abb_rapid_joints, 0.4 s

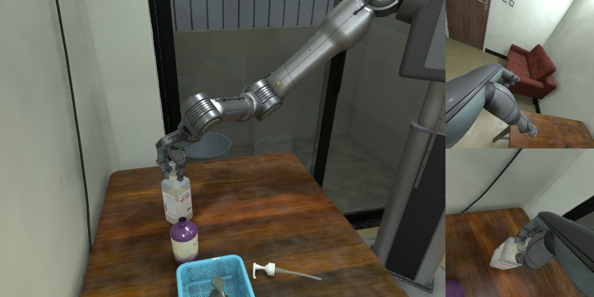R joints 17 40 90 1 -112 92, 542 -642 167, 0 -1 -100, -17 -99 1, 22, tips 8 37 146, 26 74 149, 5 80 149, -15 70 145, -33 72 130. L joints 10 19 128 2 -77 94, 643 323 329, 71 -47 -52, -51 -85 8, 114, tips 18 13 147, 25 -124 148, 5 -124 149, -15 -125 145, -33 -123 122. Torso joints 820. Camera 1051 -113 647, -72 -50 -48, -56 83 -2
T_ROB_R: MoveAbsJ [16.8,39.9,90.2,1.1,-111.6,91.9], vmax, fine, tool0;
T_ROB_R: g_MoveTo 21.9;
T_ROB_R: Set_thumb [8.5,37.2,146.1];
T_ROB_R: Set_index [25.9,74.1,148.9];
T_ROB_R: Set_middle [5.3,79.7,149.4];
T_ROB_R: Set_ring [-14.8,70.2,144.9];
T_ROB_R: Set_little [-32.6,71.9,129.8];
T_ROB_L: MoveAbsJ [9.9,19.1,128.4,1.6,-77.0,93.9], vmax, fine, tool0;
T_ROB_L: g_MoveTo 114.2;
T_ROB_L: Set_thumb [17.9,12.6,147.0];
T_ROB_L: Set_index [25.1,-124.1,148.4];
T_ROB_L: Set_middle [4.8,-124.5,149.1];
T_ROB_L: Set_ring [-14.9,-125.3,144.6];
T_ROB_L: Set_little [-33.4,-122.9,122.4];
Set_torso [820.0];

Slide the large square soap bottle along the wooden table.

T_ROB_R: MoveAbsJ [20.0,42.2,87.2,3.3,-112.1,90.7], vmax, fine, tool0;
T_ROB_R: g_MoveTo 7.5;
T_ROB_R: Set_thumb [21.6,68.0,135.1];
T_ROB_R: Set_index [24.0,56.1,142.6];
T_ROB_R: Set_middle [5.5,67.5,145.7];
T_ROB_R: Set_ring [-14.8,70.1,144.9];
T_ROB_R: Set_little [-32.5,71.9,129.8];
T_ROB_L: MoveAbsJ [9.9,19.2,128.4,1.6,-77.0,93.9], vmax, fine, tool0;
